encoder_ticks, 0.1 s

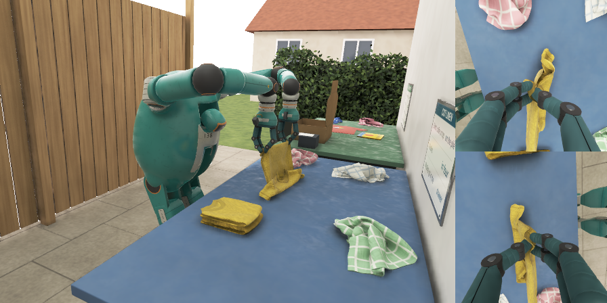R joints 102 51 -79 108 100 -84 -93, 415 -77 998, 1 0 -100, -99 15 0, 0, tips 0 -7 145, 12 6 146, -12 5 147. L joints 104 58 -85 106 -79 82 60, 446 138 994, 2 2 -100, 99 -15 1, 0, tips 0 8 146, 12 -5 147, -12 -4 147. Torso joints 478. Base. Camera 794 -1176 1290, -42 87 -26, 89 45 4
3214,2625,1145,3276,3185,1091,987,0,0,-7,145,12,6,146,-12,5,147,3226,2707,1084,3250,1145,2979,2726,0,0,8,146,12,-5,147,-12,-4,147,478,0,0,2048

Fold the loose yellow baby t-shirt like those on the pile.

3250,2619,1172,3237,3227,1048,985,0,0,16,131,12,-11,137,-12,-13,137,3255,2713,1109,3203,1185,3027,2661,0,0,-17,131,12,15,136,-12,15,136,478,0,0,2048
